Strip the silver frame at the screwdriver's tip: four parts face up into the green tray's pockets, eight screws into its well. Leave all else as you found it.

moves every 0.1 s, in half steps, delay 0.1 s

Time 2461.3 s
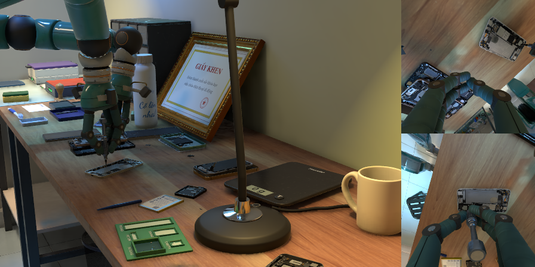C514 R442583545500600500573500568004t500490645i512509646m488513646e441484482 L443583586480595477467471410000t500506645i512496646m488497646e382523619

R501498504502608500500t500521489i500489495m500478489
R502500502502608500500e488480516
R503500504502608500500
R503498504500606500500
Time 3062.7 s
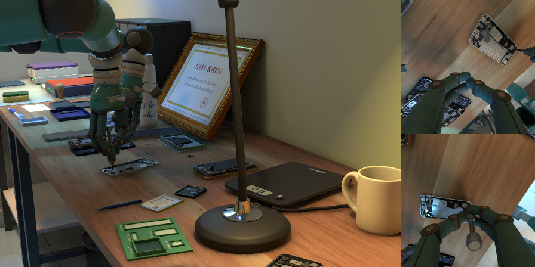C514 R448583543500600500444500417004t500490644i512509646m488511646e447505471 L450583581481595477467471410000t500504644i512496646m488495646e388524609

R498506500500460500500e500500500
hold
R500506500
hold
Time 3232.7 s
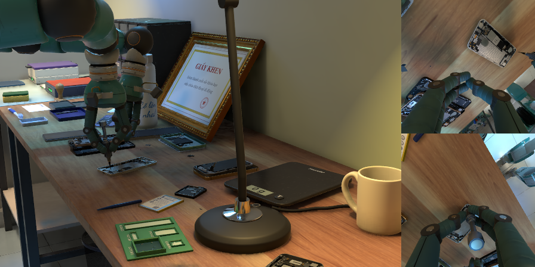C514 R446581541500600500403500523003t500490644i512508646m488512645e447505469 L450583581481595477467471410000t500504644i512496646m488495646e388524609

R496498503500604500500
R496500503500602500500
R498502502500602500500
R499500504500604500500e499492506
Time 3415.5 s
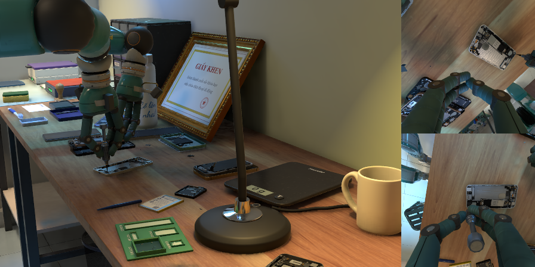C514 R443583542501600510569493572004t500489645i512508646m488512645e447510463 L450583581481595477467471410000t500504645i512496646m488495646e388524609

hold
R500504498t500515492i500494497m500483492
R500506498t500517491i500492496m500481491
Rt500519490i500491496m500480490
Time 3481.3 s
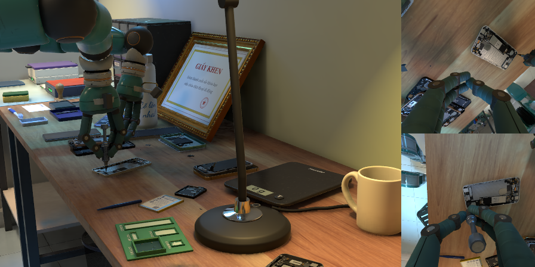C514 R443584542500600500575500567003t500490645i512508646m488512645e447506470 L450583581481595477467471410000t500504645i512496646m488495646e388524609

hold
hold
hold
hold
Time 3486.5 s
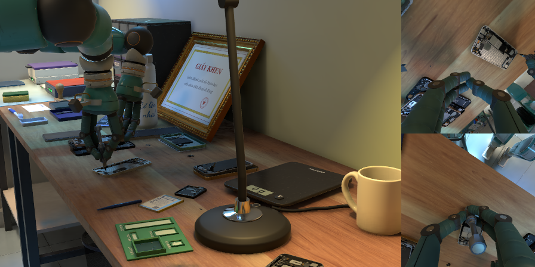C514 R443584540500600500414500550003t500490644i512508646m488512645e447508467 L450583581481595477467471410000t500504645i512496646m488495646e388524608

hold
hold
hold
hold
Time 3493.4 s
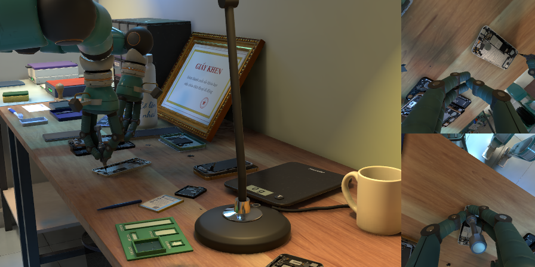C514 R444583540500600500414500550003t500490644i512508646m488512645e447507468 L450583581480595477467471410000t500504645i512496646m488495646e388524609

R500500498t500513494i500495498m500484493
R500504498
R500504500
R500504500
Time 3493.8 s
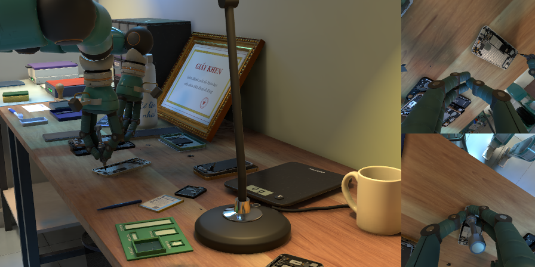C514 R443584540500600500414500550004t500489645i512508646m488512645e447507467 L450583581481595477467471410000t500504645i512496646m488495646e388524609

R500504500
R500504500
Rt500516492i500493497m500482492
Rt500518491i500491496m500481491
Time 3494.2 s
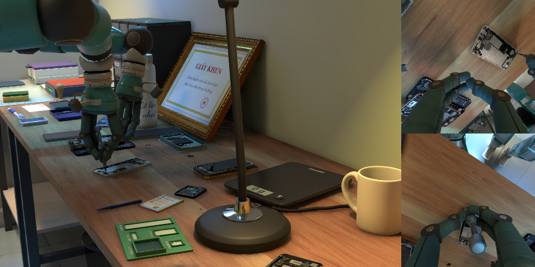C514 R443584540500600500414500550004t500489645i512508646m488512645e447507467 L450583581481595477467471410000t500504645i512496646m488495646e388524609

Rt500520490i500490496m500479490
R500504500
hold
hold
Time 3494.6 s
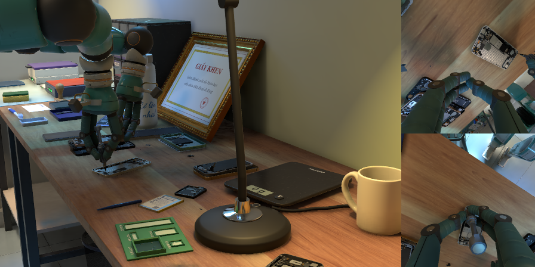C514 R443584540500600500414500550003t500490644i512508646m488512645e447507467 L450583581481595477467471410000t500504645i512496646m488495646e388524609

hold
hold
hold
hold
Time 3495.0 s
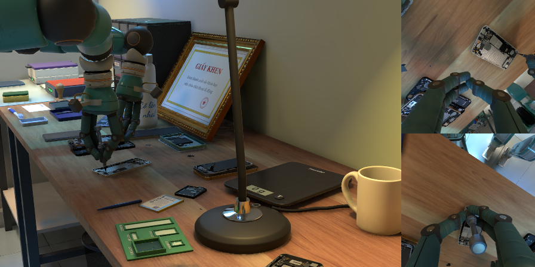C514 R443584540500600500414500550003t500490644i512508646m488512645e447507467 L450583581481595477467471410000t500504645i512496646m488495646e388524609

hold
hold
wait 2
R500500500
R500496500
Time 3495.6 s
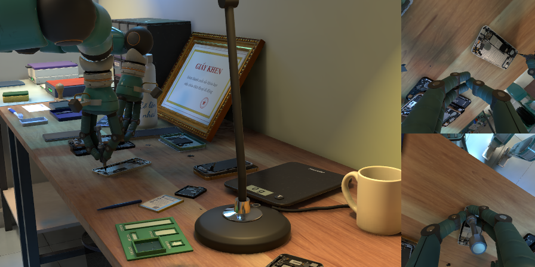C514 R443584540500600500414500550003t500490644i512508646m488512645e447507467 L450583581481595477467471410000t500504645i512496646m488495646e388524609

hold
Rt500514493i500494497m500483492
Rt500513494i500495498m500484493
R500502500
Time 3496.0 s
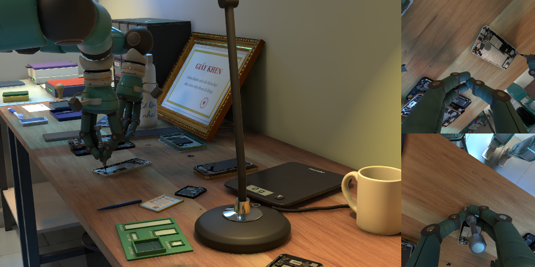C514 R443583540500600500414500550003t500490645i512508646m488512645e447507467 L450583581481595477467471410000t500504645i512496646m488495646e388524609

hold
R500504500
R500504500
R500504500
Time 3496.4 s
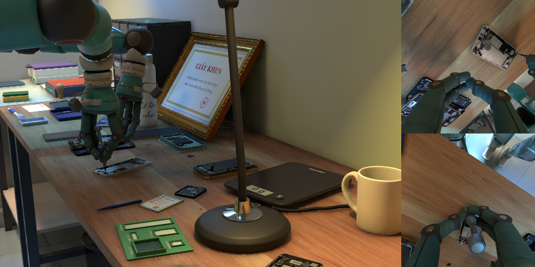C514 R443584540500600500414500550004t500489645i512508646m488512645e447507467 L450583581481595477467471410000t500504645i512496646m488495646e388524609

Rt500516492i500493497m500482492
R502504500t500518491i500491496m500480491
Rt500520490i500490496m500479490
R500504500
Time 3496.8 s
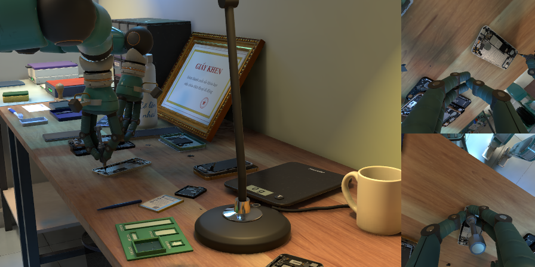C514 R444584540500600500414500550003t500490645i512508646m488512645e447507467 L450583581481595477467471410000t500504645i512496646m488495646e388524609

hold
hold
hold
R500504500500494500500
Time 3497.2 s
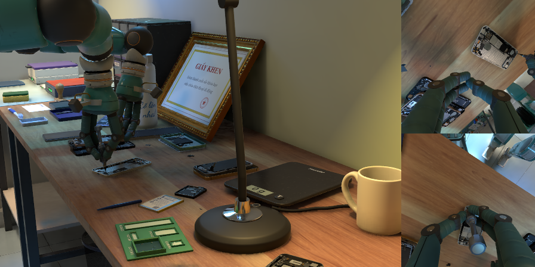C514 R443584540500600500414500550003t500490645i512508646m488512645e447507467 L450583581481595477467471410000t500504645i512496646m488495646e388524609

R502504500500470500500
R504504499500442500500e500500500
R504504499500418500500
R504504499500402500500
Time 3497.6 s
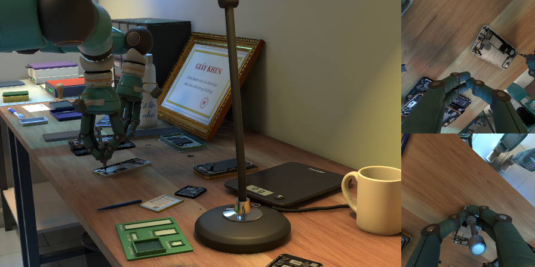C514 R444584540500600500405500531003t500490645i512508646m488512645e447507467 L450583581481595477467471410000t500504645i512496646m488495646e388524609

R504504499498396500500e500502502
R504504501498396500500
R504504501500396500500
R504504501500396500500e500502500
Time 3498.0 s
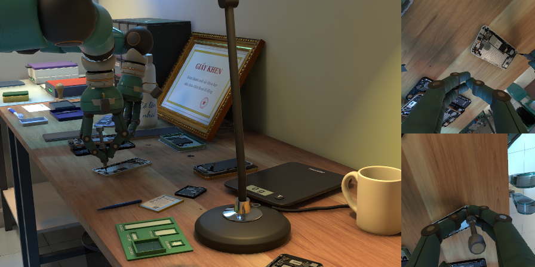C514 R445584540500600500413500451003t500490645i512508646m488512645e447508467 L450583581481595477467471410000t500504645i512496646m488495646e388524609

R502504502500396500500
R500504502498402500500
R500504502500438500500
R500502500500476500500
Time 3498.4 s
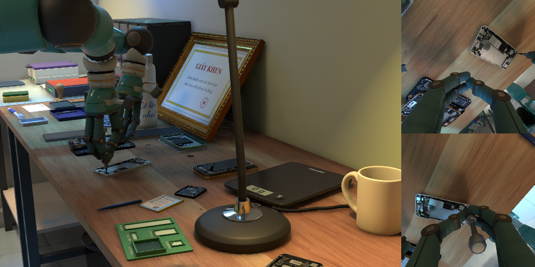C514 R445584540500600499466499406003t500490645i512508646m488512645e447509468 L450583581481595477467471410000t500504645i512496646m488495646e388524609

hold
R500502500
hold
R500496500
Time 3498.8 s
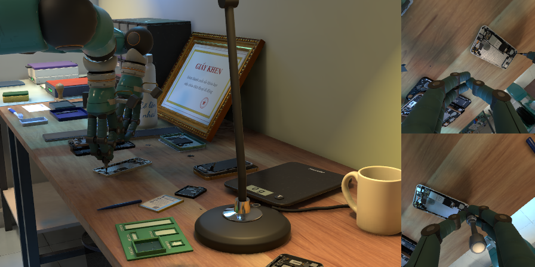C514 R445584540500600500470500405003t500490645i512508646m488512645e447509468 L450583581481595477467471410000t500504645i512496646m488495646e388524609

R500492500
Rt500517491i500492497m500480491
Rt500513494i500495498m500484493
R502500502
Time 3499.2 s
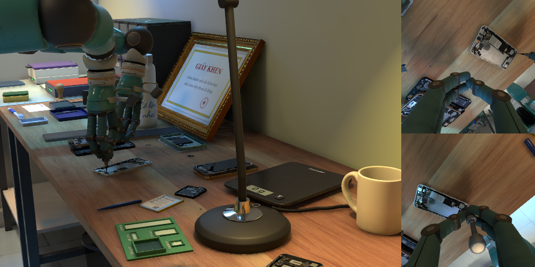C514 R445583540500600500470500405004t500490645i512508646m488512645e447509468 L450583581481595477467471410000t500504645i512496646m488495646e388524609

hold
hold
R500502500
R500504500
R500506500
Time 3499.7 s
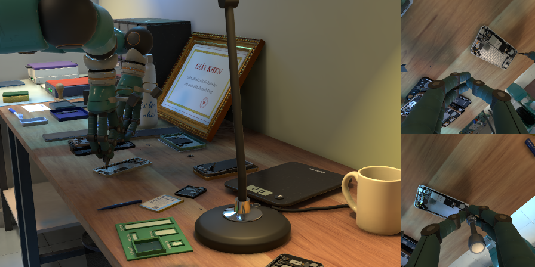C514 R445583541500600500470500405004t500490645i512508646m488512646e447509468 L450583581481595477467471410000t500504645i512496646m488495646e388524609

hold
R500504500t500515492i500494497m500483492
Rt500517491i500492496m500481491
Rt500519490i500491496m500480490
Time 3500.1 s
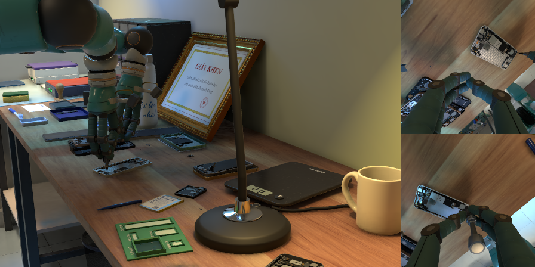C514 R445584541500600500470500405004t500490645i512508646m488512645e447509468 L450583581481595477467471410000t500504645i512496646m488495646e388524609

R500504500t500520490i500490496m500479490
hold
hold
hold
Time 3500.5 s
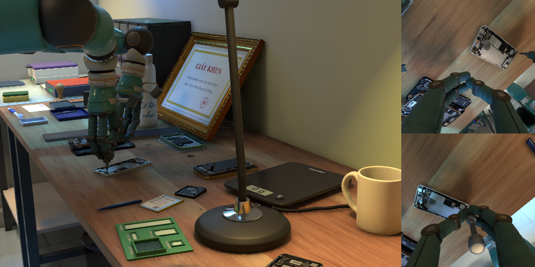C514 R446584541500600500470500405003t500490645i512508646m488512645e447509468 L450583581481595477467471410000t500504645i512496646m488495646e388524609

R500500500
R500496500
R500496500e500492498
Rt500515493i500494498m500483493e499488504
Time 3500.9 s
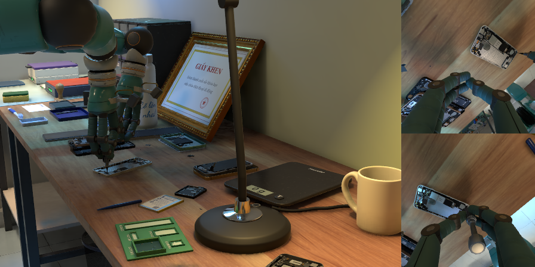C514 R446583541500600500470500405003t500490645i512508646m488512645e447508468 L450583581480595477467471410000t500504645i512496646m488495646e388524609

R500500500t500513494i500495498m500484493
R500502502
R500506500
hold
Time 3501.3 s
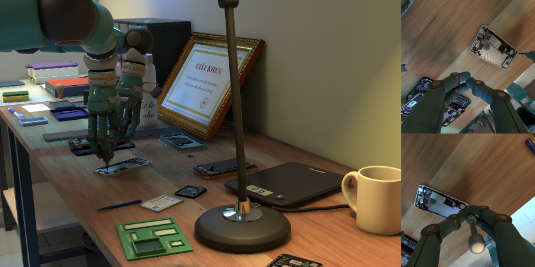C514 R445584541500600500470500405004t500490645i512508646m488512646e447508468 L450583581480595477467471410000t500504645i512496646m488495646e388524608

R500504500
R500506500
Rt500515492i500494497m500483492
Rt500517491i500492497m500481491
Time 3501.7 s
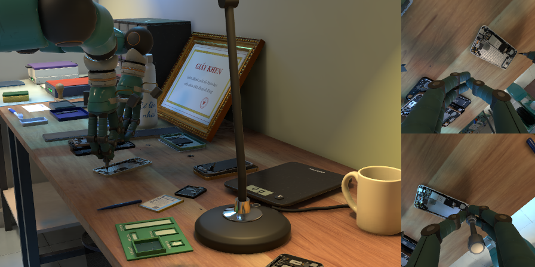C514 R445584541500600500470500405004t500490645i512508646m488512645e447508468 L450583581481595477467471410000t500504645i512496646m488495646e388524608

Rt500519490i500491496m500480490
Rt500520490i500490496m500479490
hold
Rt500520489
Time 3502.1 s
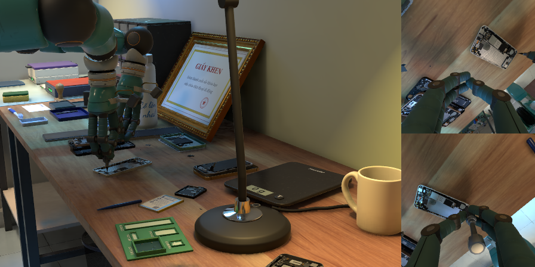C514 R446584541500600500470500405003t500490645i512508646m488512645e447508469 L450583581481595477467471410000t500504645i512496646m488495646e388524608

hold
R500502500
R500496500
R500494500
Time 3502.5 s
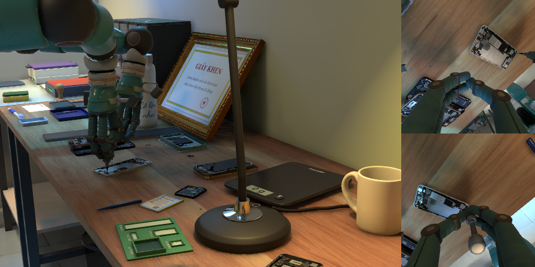C514 R445584541500600499470499405003t500490644i512508646m488512645e447508469 L450583581481595477467471410000t500504645i512496646m488495646e388524608

Rt500517491i500492497m500481491
R500500500t500513494i500495498m500484493
hold
R502504500
R500504500
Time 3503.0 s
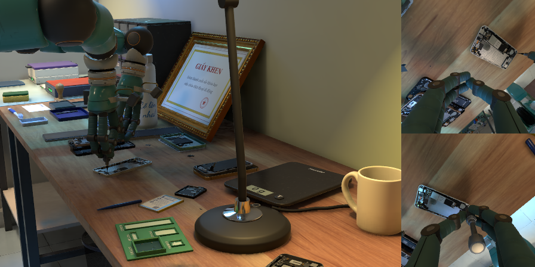C514 R446583541500600500470500405004t500490645i512508646m488512645e447508468 L450583581481595477467471410000t500504645i512496646m488495646e388524608

R500504500
R500504500
hold
Rt500516492i500493497m500482492
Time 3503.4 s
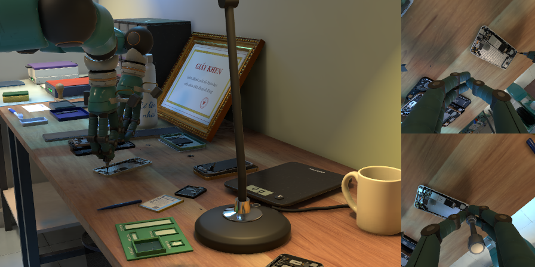C514 R446584541500600500470500405004t500490645i512508646m488512645e447508468 L450583581481595477467471410000t500504645i512496646m488495646e388524608

Rt500518491i500491497m500480491
Rt500520489i500490496m500479490
hold
hold
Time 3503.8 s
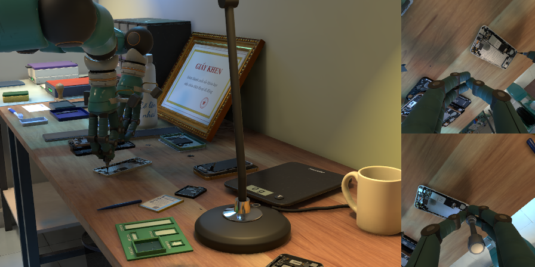C514 R446584541500600500470500405003t500490645i512508646m488512645e447508468 L450583581481595477467471410000t500504645i512496646m488495646e388524608

hold
R500504500
hold
hold
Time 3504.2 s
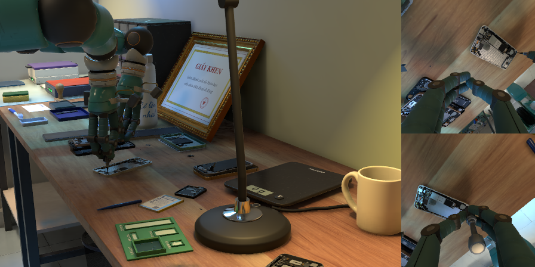C514 R446584541500600500470500405003t500490644i512508646m488512645e447508469 L450583581481595477467471410000t500504645i512496646m488495646e388524608

hold
hold
hold
hold
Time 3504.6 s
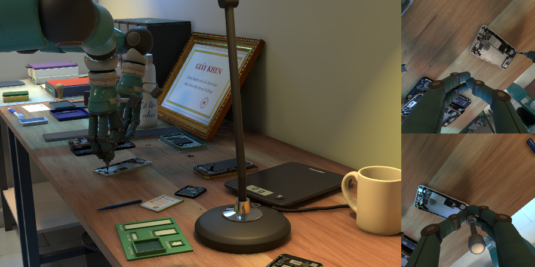C514 R446584541500600500470500405003t500490644i512508646m488512645e447508469 L450583581481595477467471410000t500504645i512496646m488495646e388524608

hold
R500502500
R500500498
R500498500
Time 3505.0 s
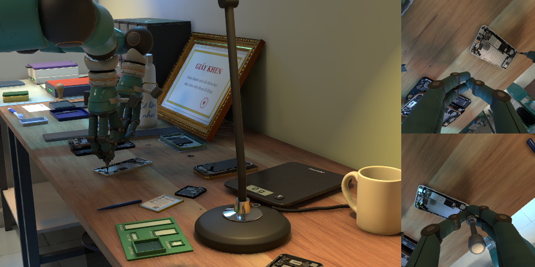C514 R446584541500600500470500405003t500490644i512508646m488512645e447508468 L450583581481595477467471410000t500504645i512496646m488495646e388524608

R500496500t500517491i500492496m500481491
R500492500t500513494i500495498m500484493
R500490500
R500488500500508500500
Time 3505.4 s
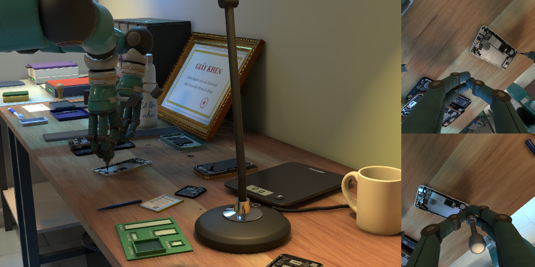C514 R446583541500600500470500405004t500490645i512508646m488512645e447507468 L450583581481595477467471410000t500504645i512496646m488495646e388524608

R500492498500542500500
R498496498500580500500
R497500496500600500500
R498500498500604500500t500516492i500493497m500482492e500494498
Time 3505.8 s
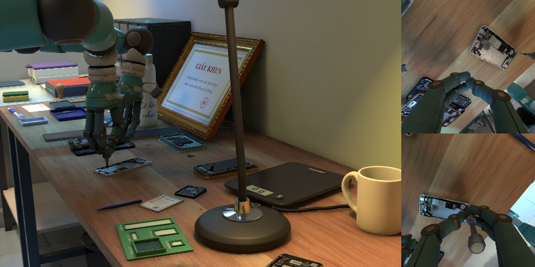C514 R446581540500600499443500418004t500489645i512508646m488512645e447507468 L450583581481595477467471410000t500504645i512496646m488495646e388524608

R498500498500604500500t500518490i500491496m500481491
R498500498500604500500t500520489i500490495m500479490
R498500498500604500500e499494496
R496500499500604500500
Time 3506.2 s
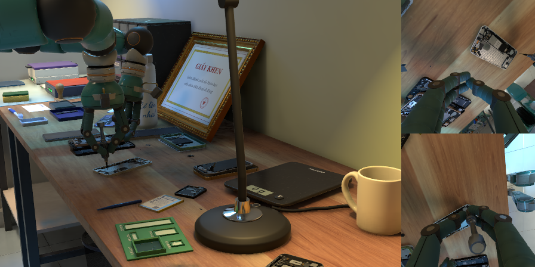C514 R445581540500600499401500490003t500490644i512508646m488512645e447506467 L450583581481595477467471410000t500504645i512496646m488495646e388524609

R496500501500604500500i500490496
R496500501500604500500e500496500
R496500501500604498500
R496500503500604498500
